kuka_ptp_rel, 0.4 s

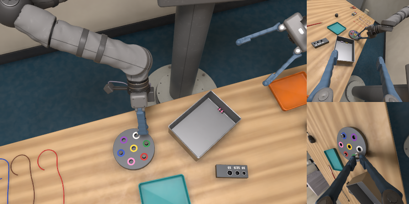R joints 105 57 -127 134 -157 75 163, 488 -246 57, 52 0 -85, -85 4 -52, 10. L joints 27 44 -10 143 -120 92 -15, 381 89 243, 25 -81 -53, -86 -44 27, 124. Camera 782 -224 937, -40 2 -92, 9 100 -2

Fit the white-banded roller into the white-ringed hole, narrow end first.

R: PTP_REL {A1 -12.28, A2 11.42, A3 15.10, A4 -7.80, A5 27.75, A6 -18.66, A7 6.86}
R: GRIP(6.7)
